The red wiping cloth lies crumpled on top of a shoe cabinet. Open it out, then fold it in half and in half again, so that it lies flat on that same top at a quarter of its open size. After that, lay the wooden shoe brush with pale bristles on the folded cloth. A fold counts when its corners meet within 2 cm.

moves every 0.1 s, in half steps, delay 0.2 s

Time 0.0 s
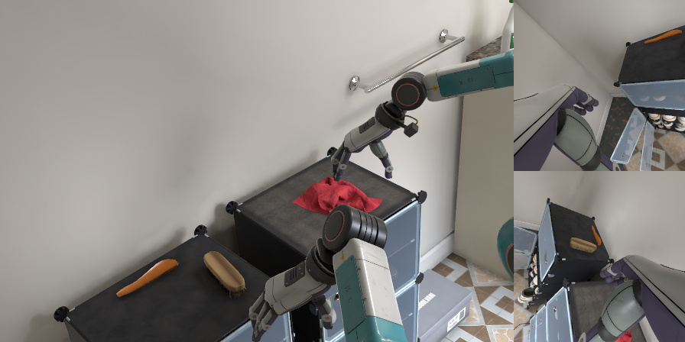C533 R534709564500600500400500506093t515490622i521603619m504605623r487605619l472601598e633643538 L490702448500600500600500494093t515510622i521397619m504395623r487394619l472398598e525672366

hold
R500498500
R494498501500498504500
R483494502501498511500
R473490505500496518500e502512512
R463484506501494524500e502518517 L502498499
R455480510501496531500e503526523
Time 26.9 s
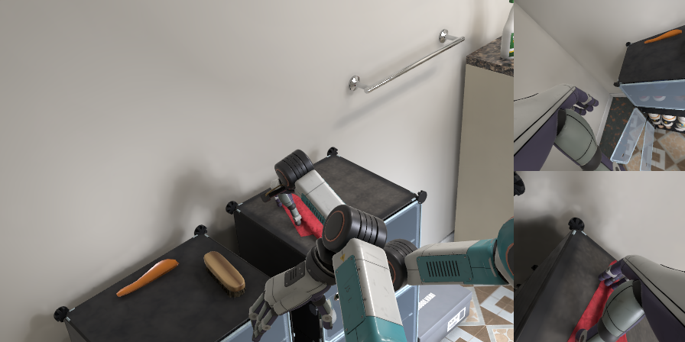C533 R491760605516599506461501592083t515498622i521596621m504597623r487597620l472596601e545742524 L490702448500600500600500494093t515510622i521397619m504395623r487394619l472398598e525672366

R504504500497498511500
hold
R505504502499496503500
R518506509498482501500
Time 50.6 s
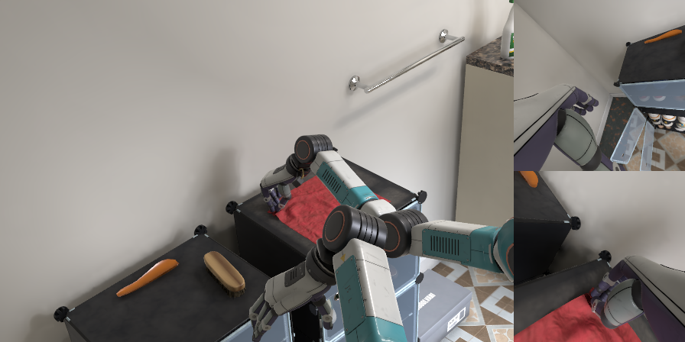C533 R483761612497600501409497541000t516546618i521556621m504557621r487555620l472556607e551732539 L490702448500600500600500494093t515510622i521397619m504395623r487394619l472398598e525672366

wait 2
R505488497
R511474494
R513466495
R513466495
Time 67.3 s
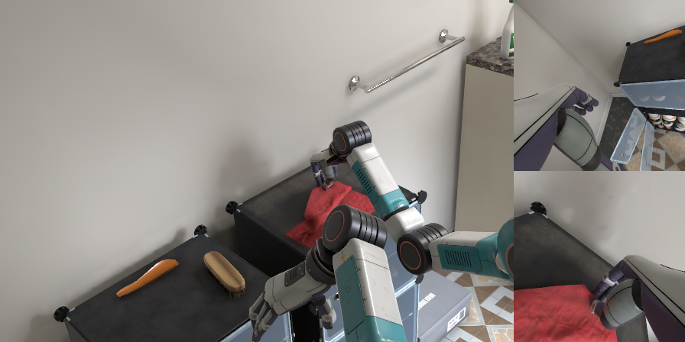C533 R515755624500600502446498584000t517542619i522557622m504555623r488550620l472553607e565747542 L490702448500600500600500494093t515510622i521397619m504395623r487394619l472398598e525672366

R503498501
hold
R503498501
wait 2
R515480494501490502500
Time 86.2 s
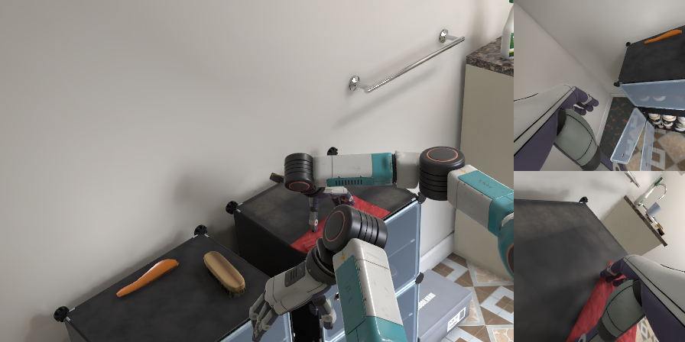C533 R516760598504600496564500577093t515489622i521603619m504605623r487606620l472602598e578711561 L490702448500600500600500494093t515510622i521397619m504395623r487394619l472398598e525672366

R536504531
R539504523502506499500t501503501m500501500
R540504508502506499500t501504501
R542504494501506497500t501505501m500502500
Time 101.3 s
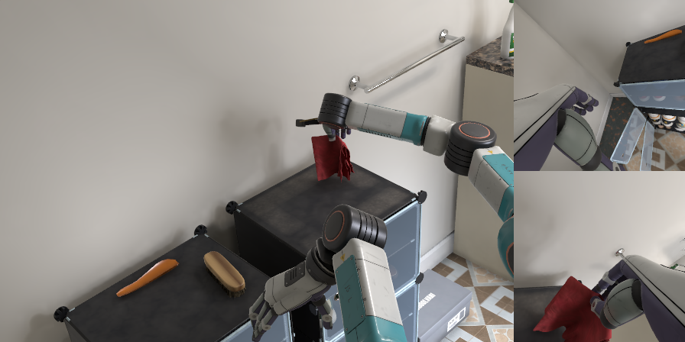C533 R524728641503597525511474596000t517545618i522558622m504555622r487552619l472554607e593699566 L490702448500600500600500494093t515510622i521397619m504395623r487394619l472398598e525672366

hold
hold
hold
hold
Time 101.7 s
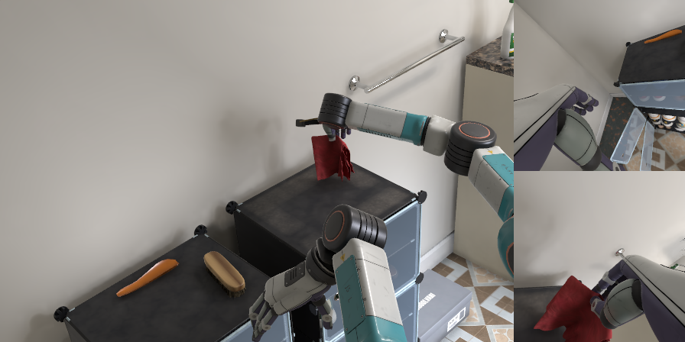C533 R524728641503597525511474596000t517545618i522558622m504555622r487552619l472554607e593699566 L490702448500600500600500494093t515510622i521397619m504395623r487394619l472398598e525672366

hold
hold
hold
hold
hold
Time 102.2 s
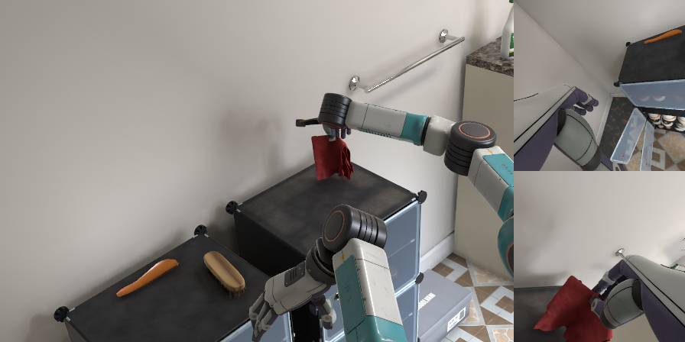C533 R524728641503597525511474596000t517545618i522558622m504555622r487552619l472554607e593699566 L490702448500600500600500494093t515510622i521397619m504395623r487394619l472398598e525672366

R493510481512502494500
R483522464524502490500
R476524454528502490500
R477522451526504489500
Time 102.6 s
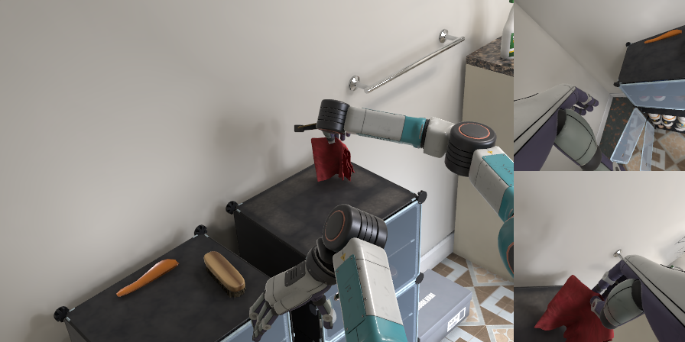C533 R522730638507594534511465593000t517545618i522558622m504555622r487552619l472554607e593700566 L490702448500600500600500494093t515510622i521397619m504395623r487394619l472398598e525672366

R475522448523504488500
R474524446519504490500
R474526446516506492500
R476526449512506494500e459500490
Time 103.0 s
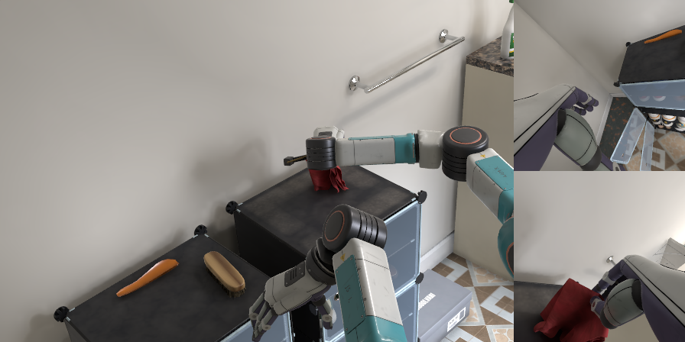C533 R516736626517584551510447584000t517545618i522558622m504555622r487552619l472554607e589702565 L490702448500600500600500494093t515510622i521397619m504395623r487394619l472398598e525672366

R475528452509506495500
R477530451509506495500
R479536452509506495500
R480536454507506496500
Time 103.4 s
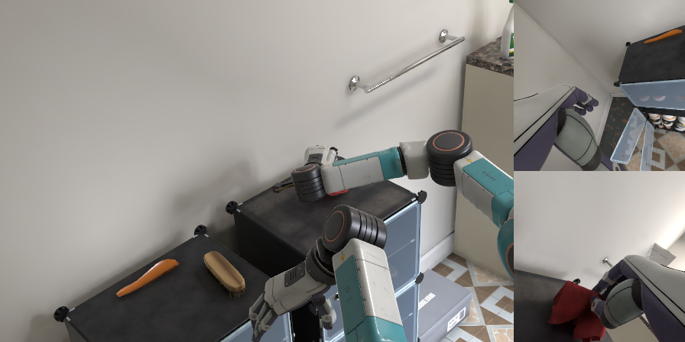C533 R511743615522579557511440579000t517545618i522558622m504555622r487552619l472554607e580703563 L490702448500600500600500494093t515510622i521397619m504395623r487394619l472398598e525672366

R481534456507506496500
R484532456508506498500
R486532460506506499500
R486530464504504498500
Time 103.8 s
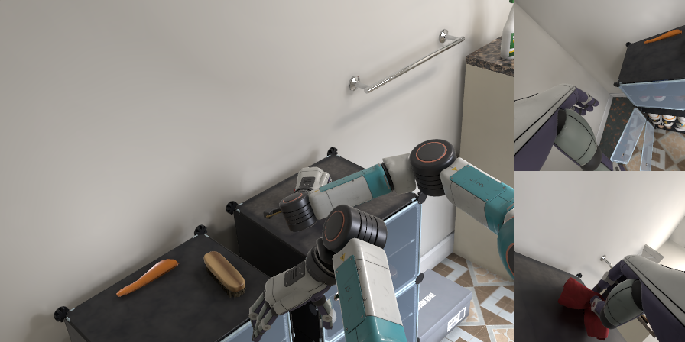C533 R507750605526575561513435575000t517545618i522558622m504555622r487552619l472554607e572707559 L490702448500600500600500494093t515510622i521397619m504395623r487394619l472398598e525672366

R486530464504504500500
R489528465506504499500e467512481
R492516477
hold
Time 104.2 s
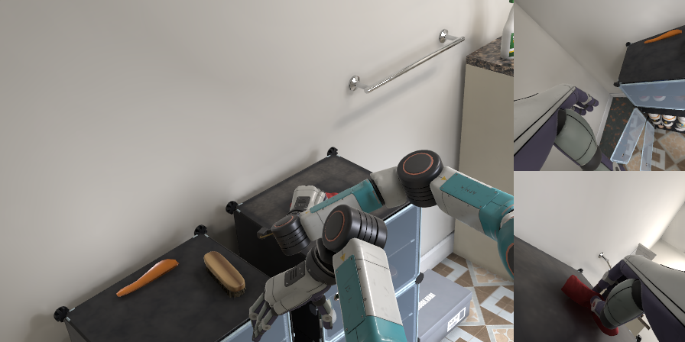C533 R505756599529572563515432572000t517545618i522558622m504555622r487552619l472554607e565710555 L490702448500600500600500494093t515510622i521397619m504395623r487394619l472398598e525672366

hold
hold
hold
R509500491496484502500
R518498482492468502500
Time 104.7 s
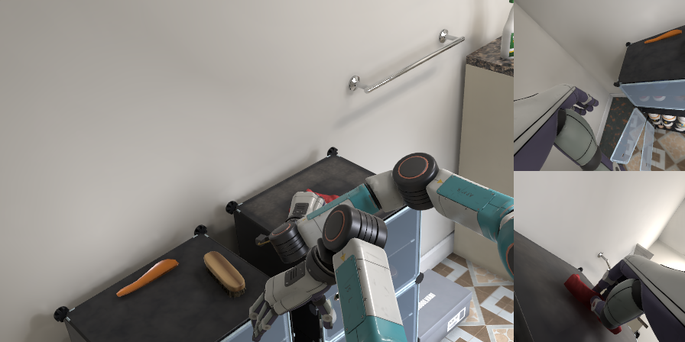C533 R504757598529572563515432572000t517545618i522558622m504555622r487552619l472554607e564710555 L490702448500600500600500494093t515510622i521397619m504395623r487394619l472398598e525672366

R524498481492462502500
R524498481493462504500
R522500482492462502500
R523500483492462502500
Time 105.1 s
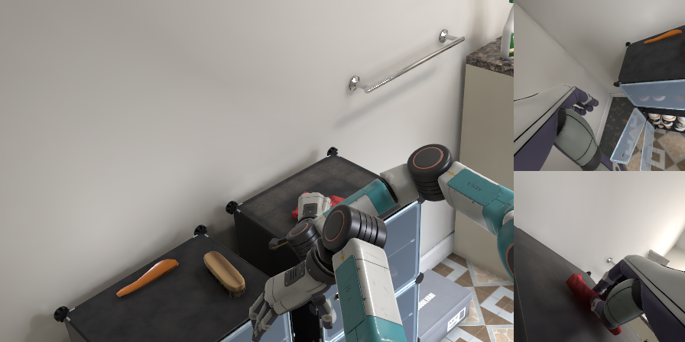C533 R508757594510576564496436577000t517545618i522558622m504555622r487552619l472554607e579708562 L490702448500600500600500494093t515510622i521397619m504395623r487394619l472398598e525672366

R527500486494462501500
R528500490496462502500
R529498494496462502500
R529500496496460500500
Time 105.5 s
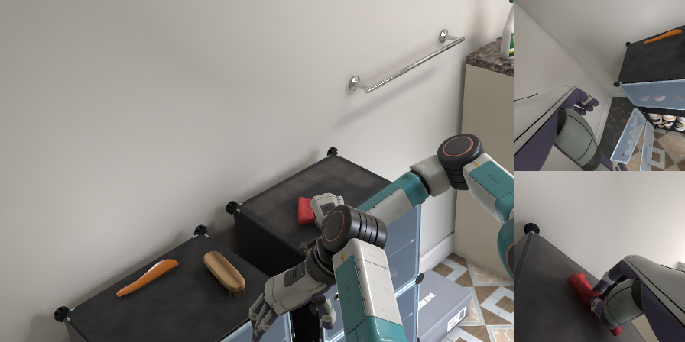C533 R512757591494579561477439576000t517545618i522558622m504555622r487552619l472554607e598707567 L490702448500600500600500494093t515510622i521397619m504395623r487394619l472398598e525672366

R529500496496460502500
R529500494496464502500
R519498497496478502500
hold
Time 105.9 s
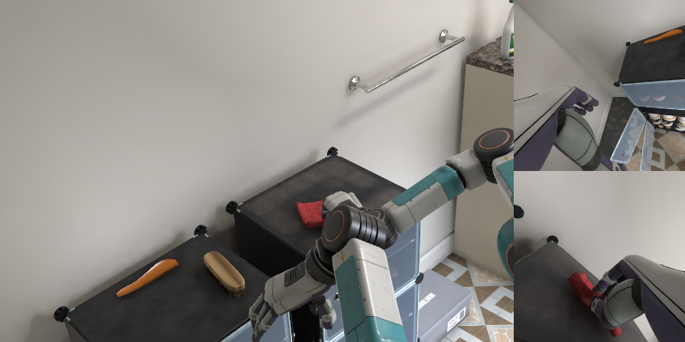C533 R518757589474580554454441566000t517545618i522558622m504554622r487552619l472554607e618706567 L490702448500600500600500494093t515510622i521397619m504395623r487394619l472398598e525672366

hold
hold
R500500500
R504500507500504500500
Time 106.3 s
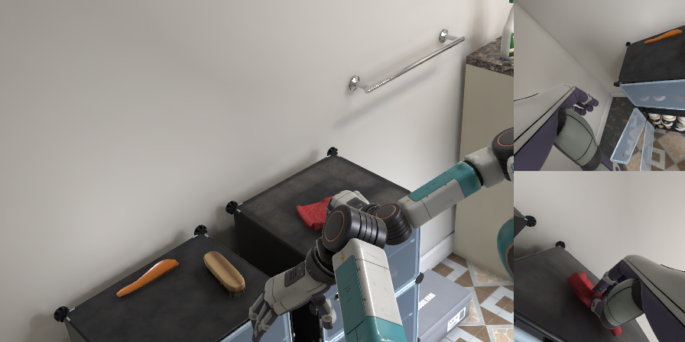C533 R519757589472581552452441565000t517545618i522558622m504554622r487552619l472554607e621706567 L490702448500600500600500494093t515510622i521397619m504395623r487394619l472398598e525672366

R514500527502518499500
R522500543502528499500
R524500546500532500500
R527500547500534500500
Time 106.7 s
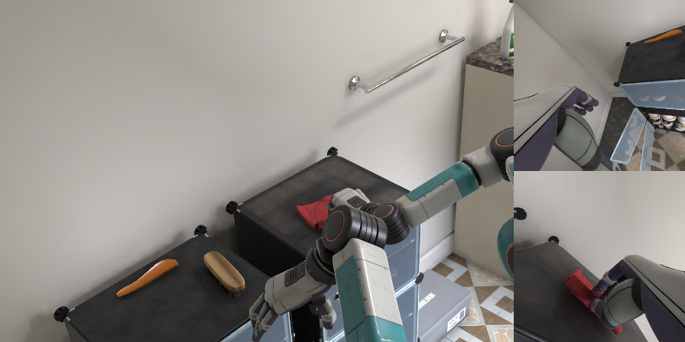C533 R521757594478580555460441570000t517545618i522558622m504555622r487552619l472554607e619706567 L490702448500600500600500494093t515510622i521397619m504395623r487394619l472398598e525672366

R524500546500532500500
R525500548500532500500
R523500549499534498500
R523498549501536497500
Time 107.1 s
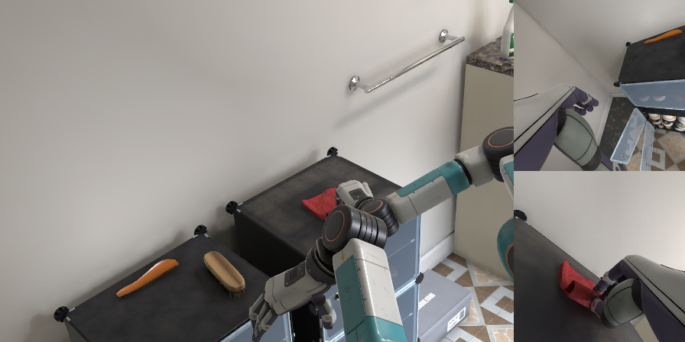C533 R528758605492581559478441578000t517545618i522558622m504555622r487552619l472554607e614706567 L490702448500600500600500494093t515510622i521397619m504395623r487394619l472398598e525672366

R523498549502534499500
R521500550500532500500
R520500551500532500500
R520498551502534499500
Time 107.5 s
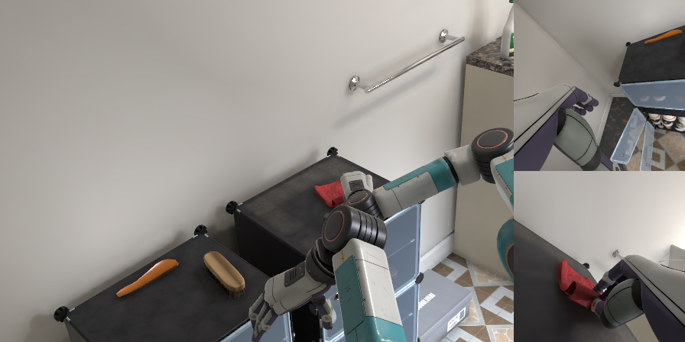C533 R534758617510581558501441581000t517545618i522558622m504555622r487552619l472554607e608707568 L490702448500600500600500494093t515510622i521397619m504395623r487394619l472398598e525672366

R520498551502536499500
R519498549500534500500e458496497
R520498543500528500500e460496496
R520496539501522502500
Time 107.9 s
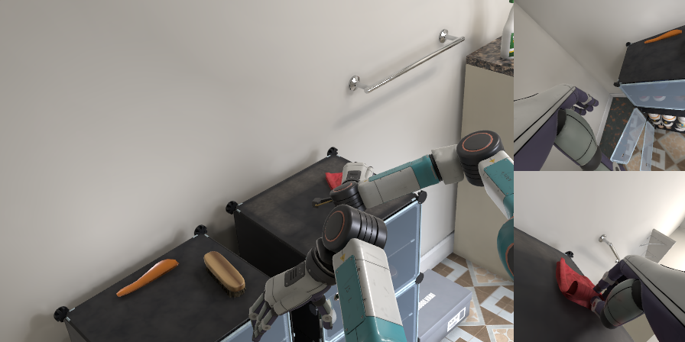C533 R539758628525581554522441578000t517545618i522558622m504555622r487552619l472554607e599707567 L490702448500600500600500494093t515510622i521397619m504395623r487394619l472398598e525672366

R523500535500514500500
R523500531500506500500
R525498530502504499500
R525498530502504499500
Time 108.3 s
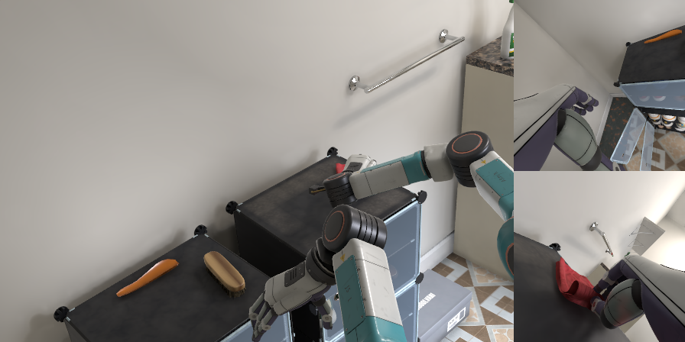C533 R544758636530581551529441575000t516545618i522558622m504555622r487552619l472554607e596707567 L490702448500600500600500494093t515510622i521397619m504395623r487394619l472398598e525672366

R524498528500506500500
R521498523
R511498512
hold
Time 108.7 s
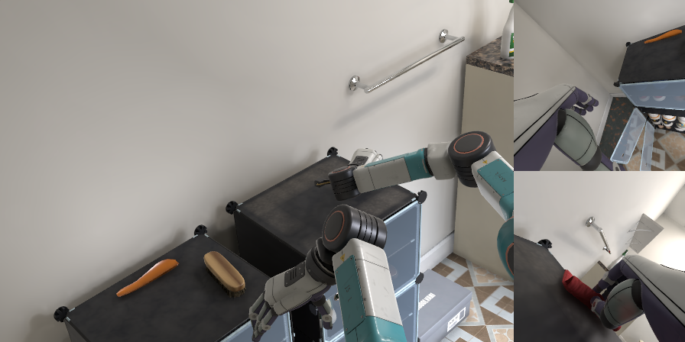C533 R548758641532580550532441574000t516545618i522558622m504555622r487552619l472554607e597707567 L490702448500600500600500494093t515510622i521397619m504395623r487394619l472398598e525672366

hold
hold
hold
hold
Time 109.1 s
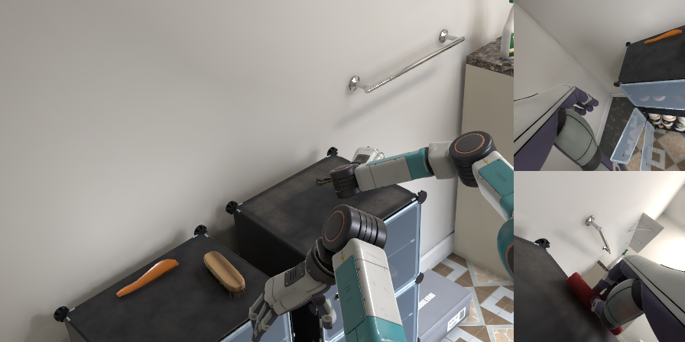C533 R548758641532580550532441574000t516545618i522558622m504555622r487552619l472554607e597707567 L490702448500600500600500494093t515510622i521397619m504395623r487394619l472398598e525672366

hold
hold
hold
hold
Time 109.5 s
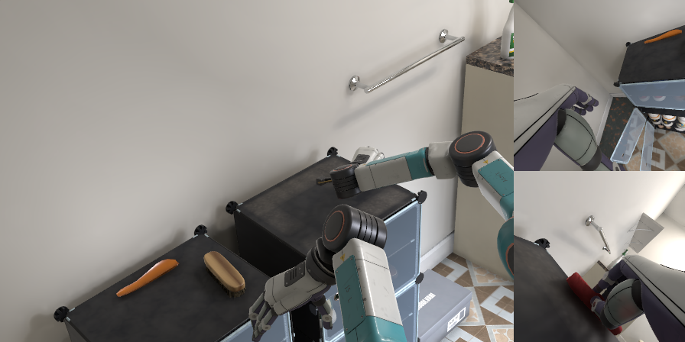C533 R548758641532580550532441574000t516545618i522558622m504555622r487552619l472554607e597707567 L490702448500600500600500494093t515510622i521397619m504395623r487394619l472398598e525672366

R486500491
R472500481
R465500476
R467498476501502502500 L502498499
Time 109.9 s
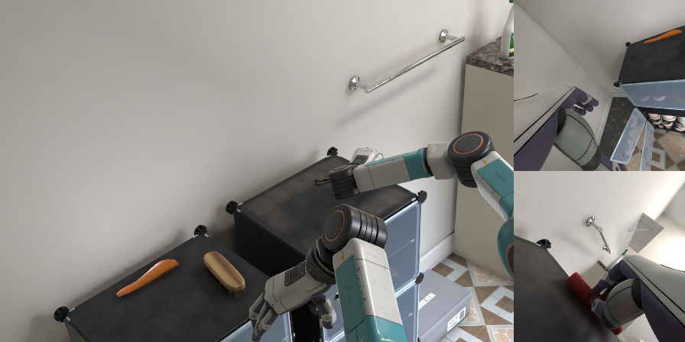C533 R545758640532580550531441574000t516545618i522558622m504555622r487552619l472554607e595707566 L490702448500600500600500494093t515510622i521397619m504395623r487394619l472398598e525672366

R467498476
R466500477 L500500500
R467500479 L500500500
R468498478
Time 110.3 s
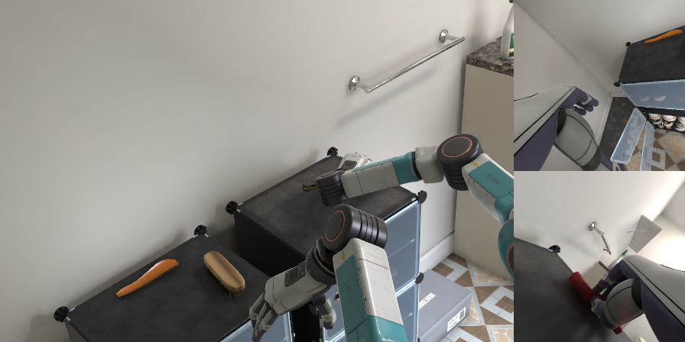C533 R537758634531580550533441574000t516545618i522558622m504555622r487552619l472554607e588708565 L490702448500600500600500494093t515510622i521397619m504395623r487394619l472398598e525672366

R467500476
R466500475e472494490
R468498469500492500500
R470498464500484500500
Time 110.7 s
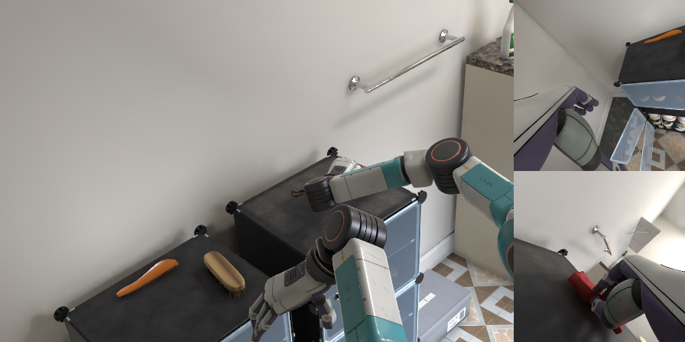C533 R530758629532580550532441574000t516545618i522558622m504555622r487552619l472554607e582708563 L490702448500600500600500494093t515510622i521397619m504395623r487394619l472398598e525672366

R474500459500474500500
R477498456500464500500
R479498452500460500500
R481498451500458500500
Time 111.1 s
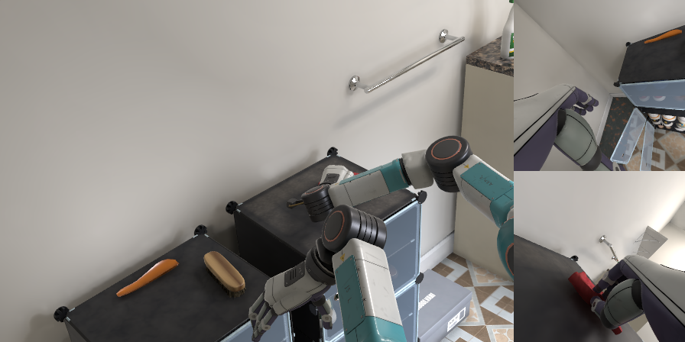C533 R523758621521580556517441579000t516545618i522558622m504555622r487552619l472554607e586707565 L490702448500600500600500494093t515510622i521397619m504395623r487394619l472398598e525672366

R481500451500458500500
R481500451498460501500
R481500451498460501500
R483500455500462500500
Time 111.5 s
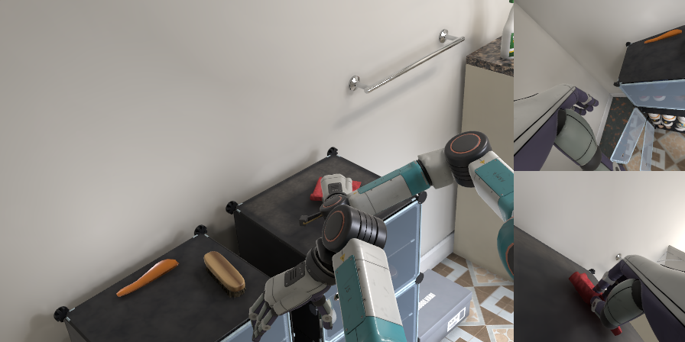C533 R518758609501580559489441580000t517545618i522558622m504555622r487552619l472554607e597706567 L490702448500600500600500494093t515510622i521397619m504395623r487394619l472398598e525672366

R490500472500476500500
hold
hold
hold
